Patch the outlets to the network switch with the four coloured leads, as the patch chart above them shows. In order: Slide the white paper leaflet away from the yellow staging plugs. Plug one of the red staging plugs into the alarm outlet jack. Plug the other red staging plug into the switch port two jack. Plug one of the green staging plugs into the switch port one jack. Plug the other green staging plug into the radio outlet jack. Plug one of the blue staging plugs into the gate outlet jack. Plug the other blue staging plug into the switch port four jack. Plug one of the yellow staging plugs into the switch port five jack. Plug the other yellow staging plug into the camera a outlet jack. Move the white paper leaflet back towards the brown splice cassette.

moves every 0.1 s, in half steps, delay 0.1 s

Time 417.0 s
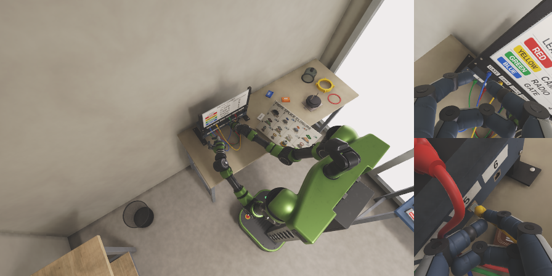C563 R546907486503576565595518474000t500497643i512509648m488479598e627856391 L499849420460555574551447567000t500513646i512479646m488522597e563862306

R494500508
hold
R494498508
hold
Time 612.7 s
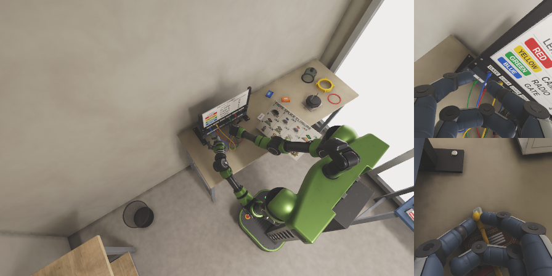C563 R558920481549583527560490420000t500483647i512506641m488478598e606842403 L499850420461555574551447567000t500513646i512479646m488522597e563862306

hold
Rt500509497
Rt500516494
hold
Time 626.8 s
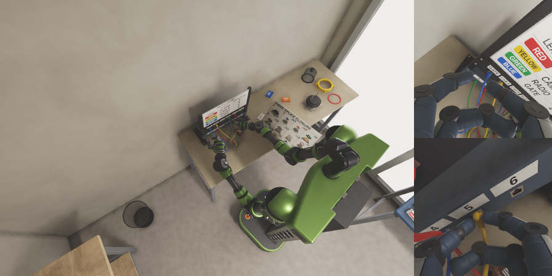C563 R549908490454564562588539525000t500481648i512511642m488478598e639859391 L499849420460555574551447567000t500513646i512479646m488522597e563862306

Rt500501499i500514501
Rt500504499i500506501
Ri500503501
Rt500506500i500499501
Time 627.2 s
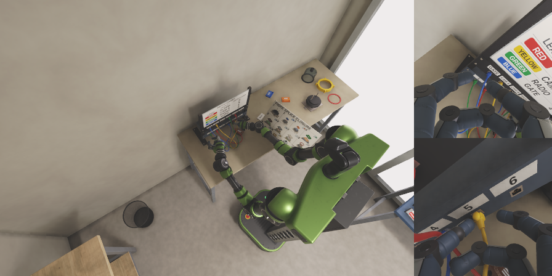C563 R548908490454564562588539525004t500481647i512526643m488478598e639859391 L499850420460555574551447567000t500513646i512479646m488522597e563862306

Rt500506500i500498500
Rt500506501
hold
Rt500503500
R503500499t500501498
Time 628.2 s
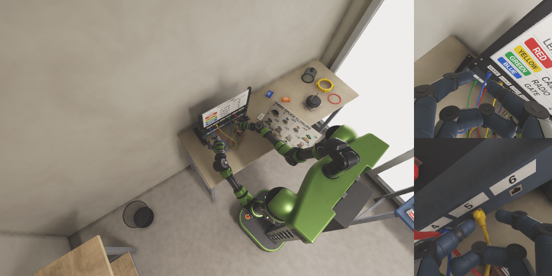C563 R549907490454564562589539525003t500481644i512524644m488478598e639860390 L499850420461555574551447567000t500513646i512479646m488522597e563862306

R527480475t500502503i500500501
R540478473t500504502i500499502
R552476474t500504501
R565476476t500504500i500499502
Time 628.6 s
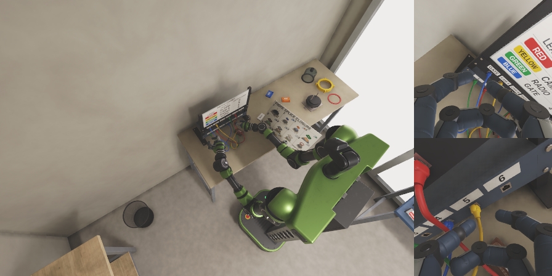C563 R554904485454564562588539525002t500483646i512524645m488478598e643861385 L499850420461555574551447567000t500513646i512479646m488522597e563862306

R572472479
R575468478
R568456475
R559446471t500500499
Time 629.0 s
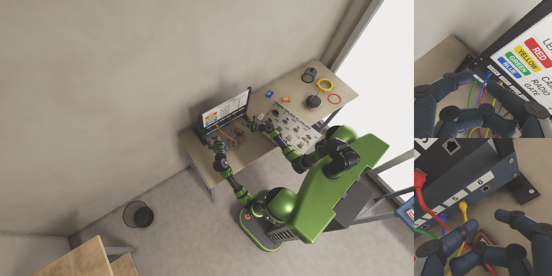C563 R567899482454564562588539525000t500486646i512523646m488478598e650863377 L499850420461555574551447567000t500513646i512479646m488522597e563862306

R543436465
R532434462
R522446468
R515462478
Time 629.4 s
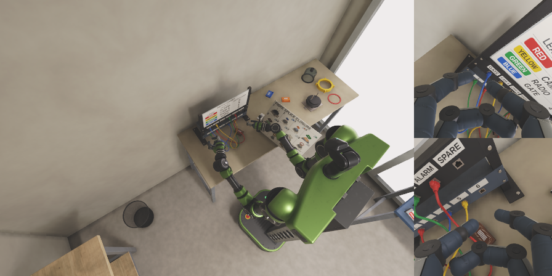C563 R574888476454564562588539525000t500486645i512523646m488478598e654864369 L499850420460555574551447567000t500513646i512479646m488522597e563862306

R508478488
hold
hold
hold
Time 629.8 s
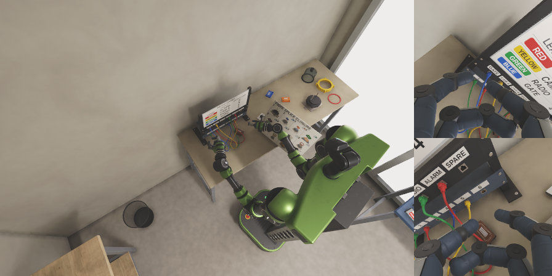C563 R576884474454564562589539525000t500486645i512523646m488478598e656864367 L499850420460555574551447567000t500513646i512479646m488522597e563862306

R491494500500502500500
R480488506497504501500
R460480514496508500500
R446474520491512500500
R430470526489514499500
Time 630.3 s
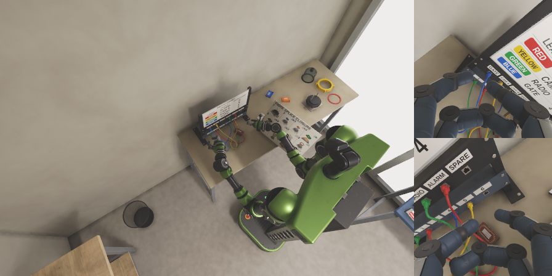C563 R573883475456564562589540522000t500486645i512523646m488478598e654864369 L499849420460555574551447567000t500513646i512479646m488522597e563862306

R424470528488516501500
R429478528491512500500
R437488525493508501500
R447500523497504501500
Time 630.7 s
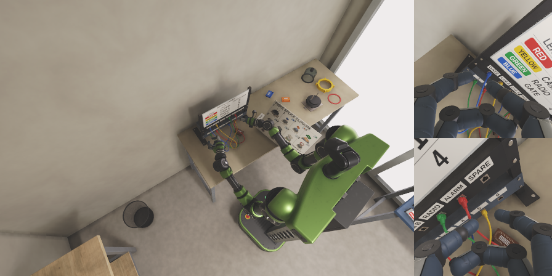C563 R560878480461569562591541512000t500486645i512523646m488478598e647863379 L499850420460555574551447567000t500513646i512479646m488522597e563862306

R456506521
R468508516
R480504510
R491502505
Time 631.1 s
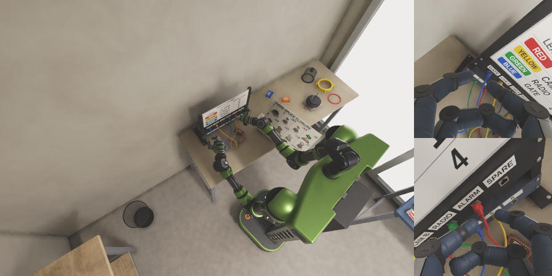C563 R552879484462569561591541509000t500486645i512523646m488478598e642861385 L499850420460555574551447567000t500513646i512479646m488522597e563862306

R497500501
hold
hold
R500504500
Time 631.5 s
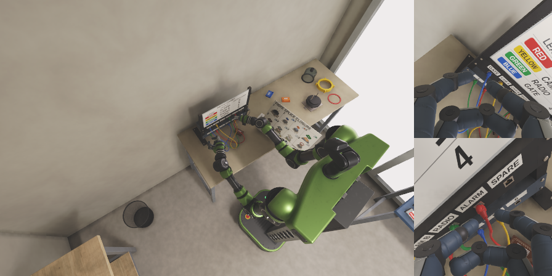C563 R550880485462569561591541510000t500486645i512523646m488478598e641861386 L499850420460555574551447567000t500513646i512479646m488522597e563862306

R498512504
R497520507
R496522509
R496520509
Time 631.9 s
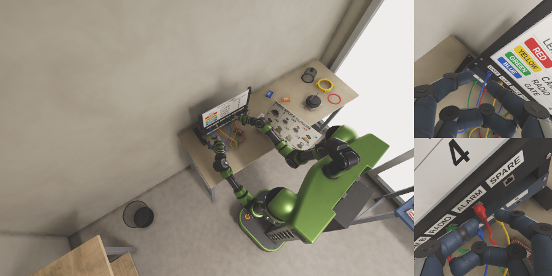C563 R549882487462569561591541510000t500486645i512523646m488478598e640861386 L499850420460555574551447567000t500513646i512479646m488522597e563862306

R497512507
hold
hold
hold
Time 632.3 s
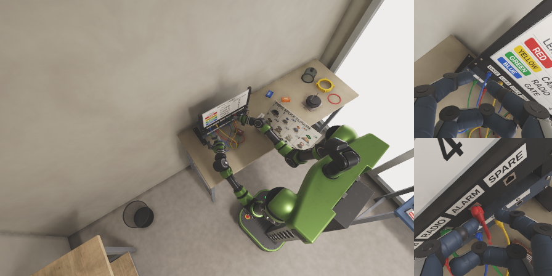C563 R548885488462569561591541510000t500486645i512523646m488478598e639860388 L499850420460555574551447567000t500513646i512479646m488522597e563862306

Rt500505500i500491500
hold
hold
Rt500504500
Rt500504500
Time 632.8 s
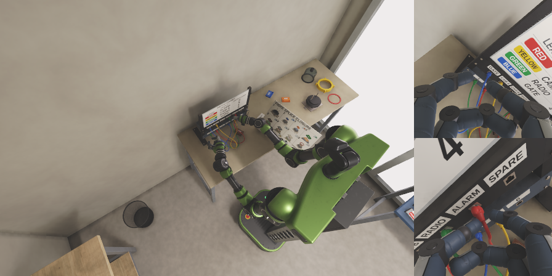C563 R548885488462569561591541510000t500490645i512515646m488478598e639860388 L499850420460555574551447567000t500513646i512479646m488522597e563862306

hold
Rt500503500
Rt500502500
Rt500501500
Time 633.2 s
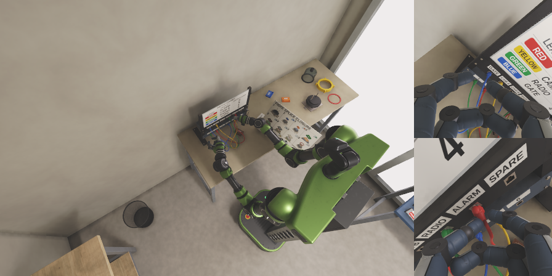C563 R548884488462569561591541510000t500492646i512514646m488478598e639860388 L499850420460555574551447567000t500513646i512479646m488522597e563862306

Rt500499499
Rt500498499
Rt500496498
Rt500498499
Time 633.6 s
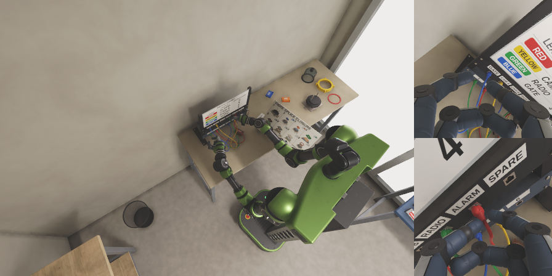C563 R549885488462569561591541510000t500491645i512514646m488478598e639860388 L499850420460555574551447567000t500513646i512479646m488522597e563862306

Rt500500501i500490498
Rt500501501i500476488
Ri500477488
Rt500501501i500484489
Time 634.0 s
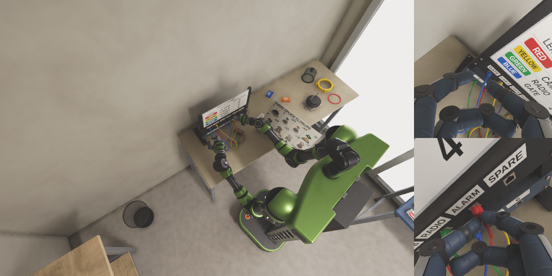C563 R549885488462569561591541510000t500490646i512504643m488478598e639860388 L499850420460555574551447567000t500513646i512479646m488522597e563862306

Rt500503500i500479485
Rt500505499i500477483
Ri500482484
Rt500503499i500492490
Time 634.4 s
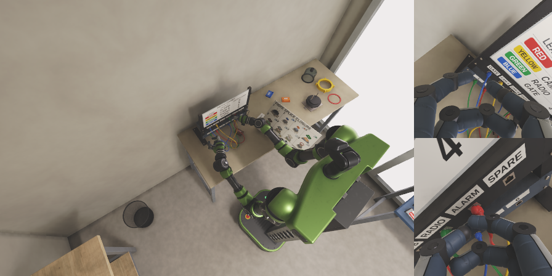C563 R549885488462569561591541510000t500489647i512490634m488478598e639860388 L499850420460555574551447567000t500513646i512479646m488522597e563862306

Rt500502499i500496492
Ri500497492
Ri500496493
hold
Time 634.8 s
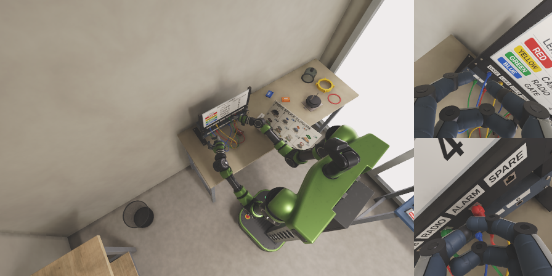C563 R548885488462569561591541510000t500490646i512490630m488478598e639860388 L499849420460555574551447567000t500513646i512479646m488522597e563862306

hold
R502492496
R503486495
R503486495
hold
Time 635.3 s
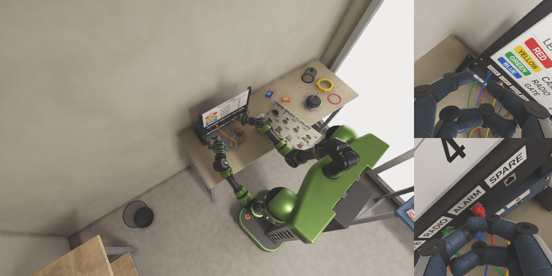C563 R549883487462569561591541510000t500490646i512490630m488478598e640860387 L499850420460555574551447567000t500513646i512479646m488522597e563862306

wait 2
Ri500508509
Ri500519513
Ri500519512
Ri500520512
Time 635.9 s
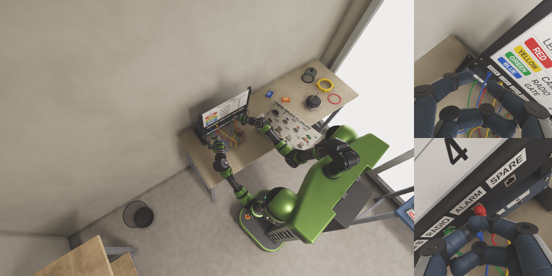C563 R549883487462569561591541510000t500491646i512493633m488478598e640860387 L499850420460555574551447567000t500513646i512479646m488522597e563862306

Ri500515509
hold
hold
hold
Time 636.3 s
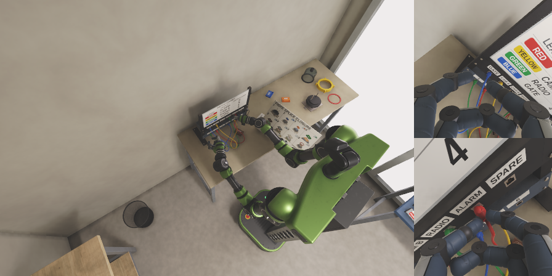C563 R549883487462569561591541510000t500491646i512512646m488478598e640860387 L499850420460555574551447567000t500513646i512479646m488522597e563862306

Ri500501500
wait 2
R504502497500496500500
R503506499500492500500
R502508501500490500500
R497506505500490500500
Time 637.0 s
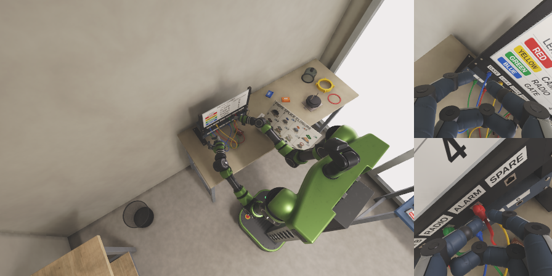C563 R549883487461569561590541511000t500491646i512515647m488478598e640860387 L499850420460555574551447567000t500513646i512479646m488522597e563862306

R497502507
R494500508
R495498506
R494498508t500499500
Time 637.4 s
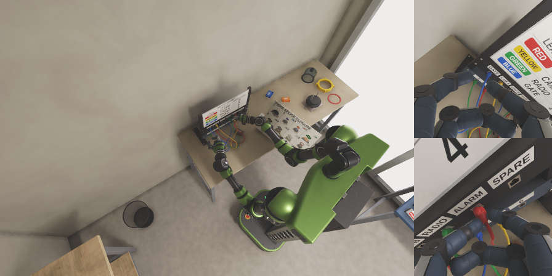C563 R548884489458569559590541515000t500492645i512515647m488478598e639860389 L499849420460555574551447567000t500513646i512479646m488522597e563862306

R493500510t500497501
R495500511t500495502
Rt500493503
R497500510t500491504i500499500
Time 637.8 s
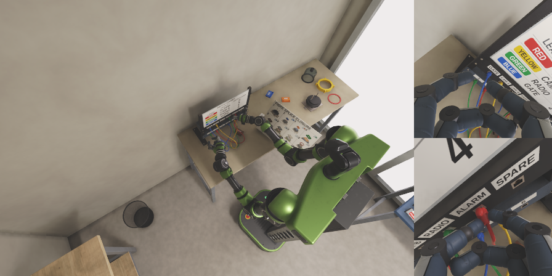C563 R547884489458569559590541516000t500491645i512515647m488478598e638859390 L499849420460555574551446567000t500513646i512479646m488522597e563862306

Ri500498500
Rt500500501i500497500
Rt500503499
R500498500t500499500i500506500
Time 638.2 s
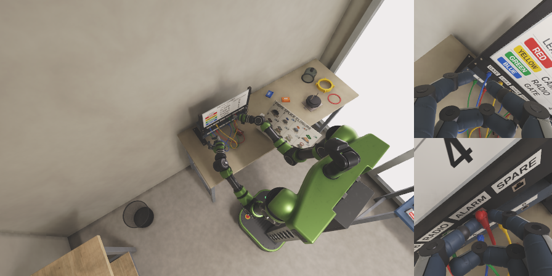C563 R547884490458569559590541516000t500487647i512515647m488478598e638859391 L499849420460555574551447567000t500513646i512479646m488522597e563862306

R500498500500500500500t500497499i500512499
Rt500494500i500515499
Rt500492501i500507500
Rt500490502i500500501
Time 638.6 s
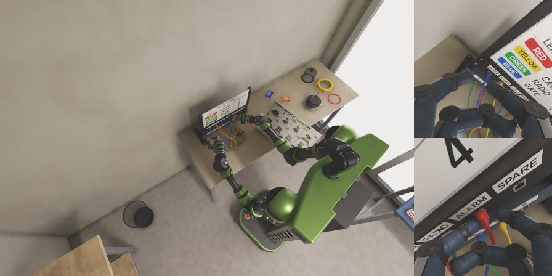C563 R547885490458570558590541516000t500487646i512526646m488478598e638859391 L499850420460555574551447567000t500513646i512479646m488522597e563862306

Rt500490503i500495501
hold
Rt500494504i500497500
Rt500496504
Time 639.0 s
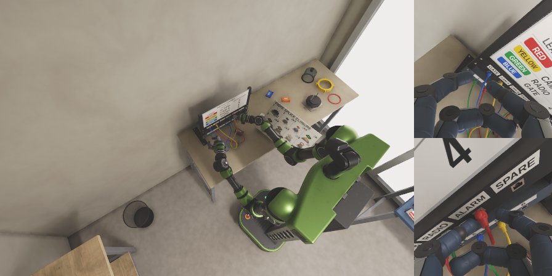C563 R547884490458570558590541516001t500483647i512523647m488478598e638859391 L499849420460555574551447567000t500513646i512479646m488522597e563862306

Rt500499504
Rt500500502
Rt500501500
Rt500500497
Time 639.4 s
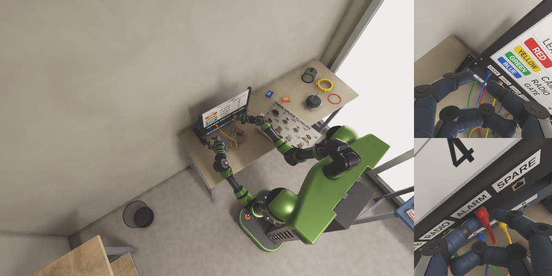C563 R547884490458569558590541516000t500486649i512522647m488478598e638859391 L499849420460555574551446567000t500513646i512479646m488522597e563862306

Rt500498495
Rt500497494
R504498497t500496495
R507496490t500496499
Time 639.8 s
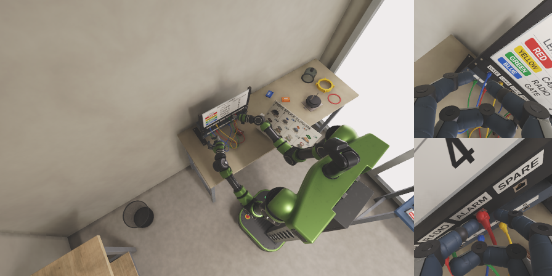C563 R546885490458570558590541516000t500485644i512522647m488478598e638859391 L499850420460555574551447567000t500513646i512479646m488522597e563862306

R511490481t500500503
R517482475t500503504
R524472469t500504502i500501499
R535462464
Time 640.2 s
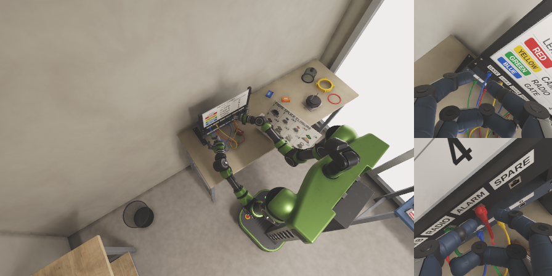C563 R549883487458569559590541516000t500485646i512522647m488478598e639860389 L499850420460555574551447567000t500513646i512479646m488522597e563862306

R551454458t500502500
R569450453
R581448452t500501500
R583450453
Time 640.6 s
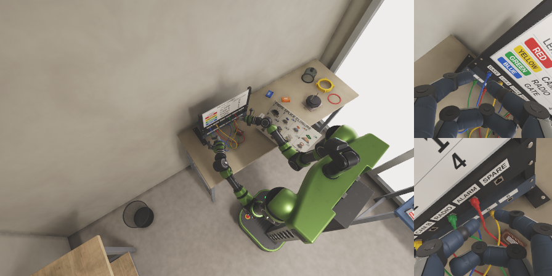C563 R558875480458569559590541516000t500487646i512523646m488478598e645862382 L499850420461555574551447567000t500513646i512479646m488522597e563862306

R569460462
R550472471
R528486484
hold
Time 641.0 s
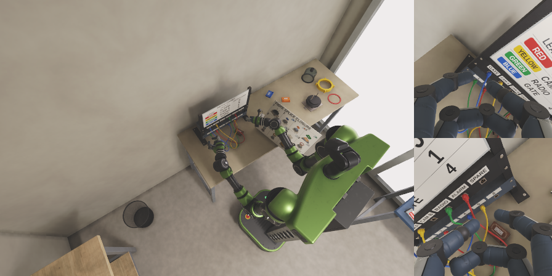C563 R570868474458569559590541516000t500487646i512523646m488478598e651864374 L499849420460555574551447567000t500513646i512479646m488522597e563862306

hold
R501498498
hold
Rt500492500i500497500m500508522
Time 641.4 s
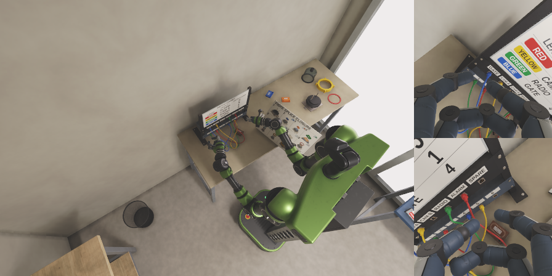C563 R570868474458570559590541515000t500487646i512523646m488478598e652864373 L499850420460555574551447567000t500513646i512479646m488522597e563862306

R503496499506498496500t500486500i500503500m500540547
R505492503512496493500m500545544
R509488504523490484500m500536525
R512482508534486476500m500522508
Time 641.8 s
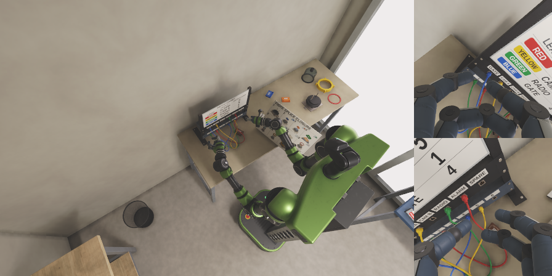C563 R571867474459568561591538519026t500475646i512525646m488512642e652864373 L499850420460555574551447567000t500513646i512479646m488522597e563862306

R517478511543484470500m500510503
R521474512549482464500
R523472513552480461500
R522470515552478461500
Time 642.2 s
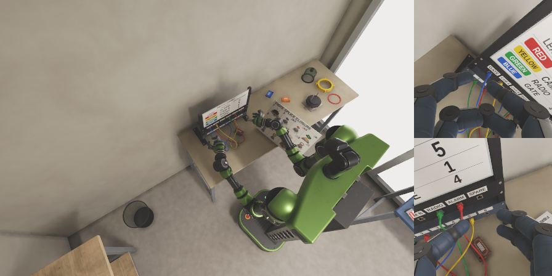C563 R574863477464557574593512535035t500473646i512526646m488526646e652864372 L499850420460555574551447567000t500513646i512479646m488522597e563862306

R522470515550478460500
R523470516551478458500
R524470514550478457500
R527470513550478457500
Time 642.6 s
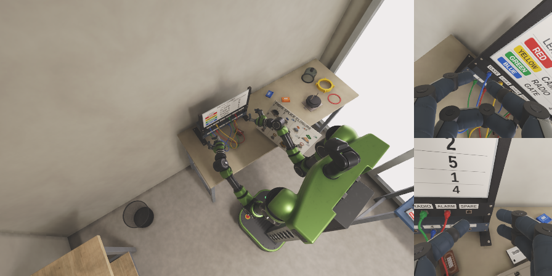C563 R578858480466540585586476546036t500473646i512526646m488526646e653864372 L499850420460555574551447567000t500513646i512479646m488522597e563862306

R528472511548476456500
R531470510547476454500
R531470509545476453500
R534470508545478453500
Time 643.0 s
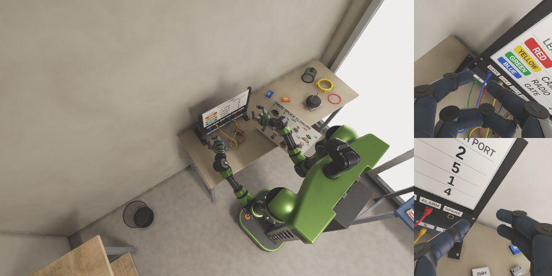C563 R583852482462524589567441545036t500473646i512526646m488526646e653864371 L499850420460555574551447567000t500513646i512479646m488522597e563862306

R536472504543476452500
R538472500541476451500
R540474495540476448500
R541474493539476448500
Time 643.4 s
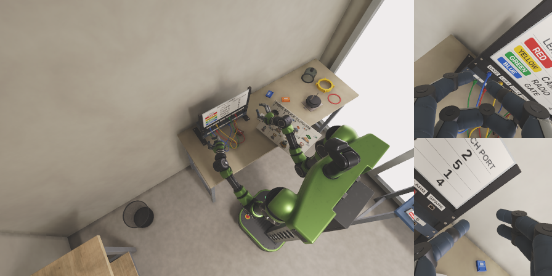C563 R589847483453513588539414534036t500473646i512526646m488526646e654864371 L499850420460555574551447567000t500513646i512479646m488522597e563862306

R543478490537474447500
R546482487533474445500
R546486482531472444500
R547488481529472445500
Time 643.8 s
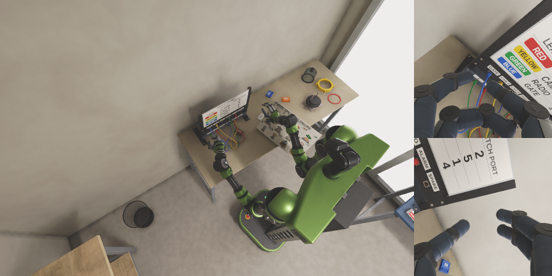C563 R596844482443511582504401516036t500473646i512526646m488526646e655864369 L499850420460555574551447567000t500513646i512479646m488522597e563862306

R546492478525472443500
R545494475523472442500
R545498475519470442500
R545500475517470442500
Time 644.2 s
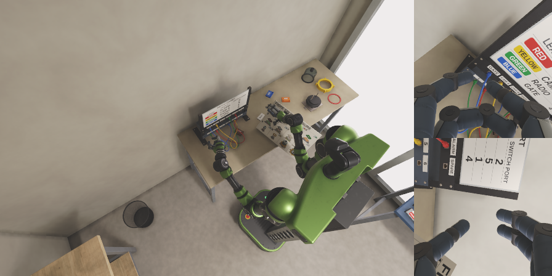C563 R604843478435520573468405498036t500473646i512526646m488526646e655864369 L499850420460555574551447567000t500513646i512479646m488522597e563862306

R545502475514468443500
R543504474510468443500
R543506474507466444500
R542508474505466444500
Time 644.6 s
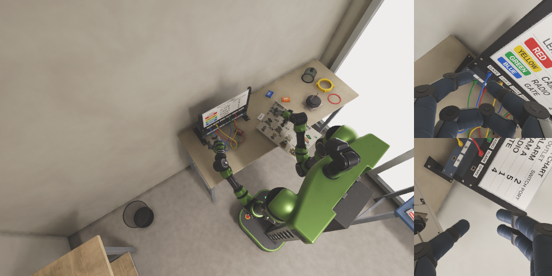C563 R612844473432539562439423481036t500473646i512526646m488526646e655864370 L499850420460555574551447567000t500513646i512479646m488522597e563862306

R541510475500466445500
R539510474497466445500
R539512474495464446500
R538512476492462447500
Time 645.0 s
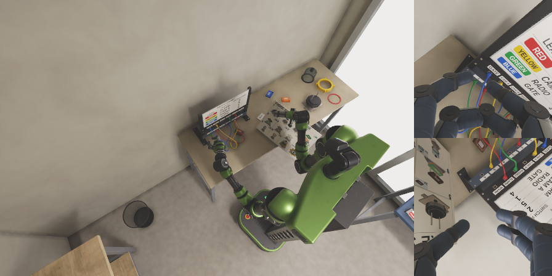C563 R619846469437561548423447466036t500473646i512526646m488526646e654864375 L499850420460555574551447567000t500513646i512479646m488522597e563862306

R535510477490464453500
R532510480489468459500
R524508483491476469500
R517504488493484479500
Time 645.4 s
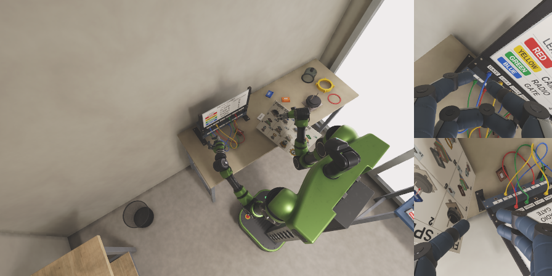C563 R626849465448580531419467452036t500473646i512526646m488526646e652863382 L499850420460555574551447567000t500513646i512479646m488522597e563862306

hold
hold
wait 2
R502494496 L501494498
R502482496e500484500 L501482498e500484500
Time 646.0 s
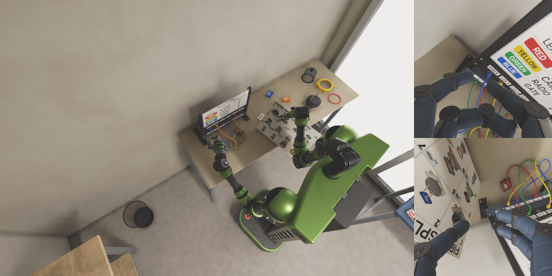C563 R627850464453584526420471448036t500473646i512526646m488526646e652862384 L499850420460555574551447567000t500513646i512479646m488522597e563862306

R501466498e500466500 L501464498e500466500
R501448498e499452502 L502448496e500452500
R502438496e497446510 L502438496e496448503
R502438496e497448510 L502440496e496448503
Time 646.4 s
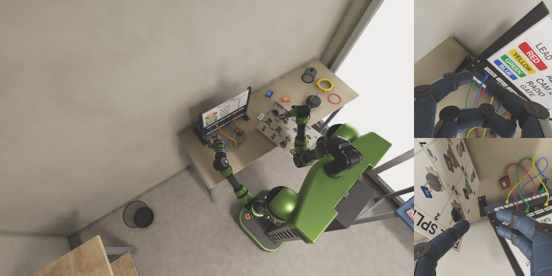C563 R627844464453584527420471448036t500473646i512526646m488526646e652858385 L499844420460555574551447567000t500513646i512479646m488522597e563858306

R501446498e498450504 L501444498e499450502
R499450497e500450500 L501448498e500450500
R499452497e500450496 L499452497e500450500
R502462496e502452487 L499462497e502452496
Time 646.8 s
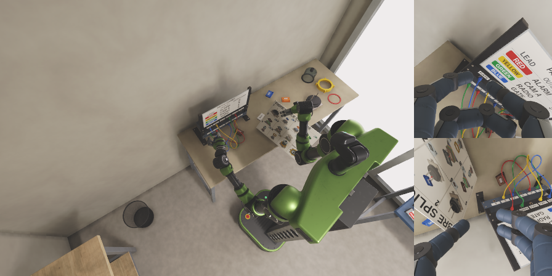C563 R627835464453584527419471448036t500473646i512526646m488526646e651848386 L499835420460555574551447567000t500513646i512479646m488522597e563848307

hold
hold
hold
hold
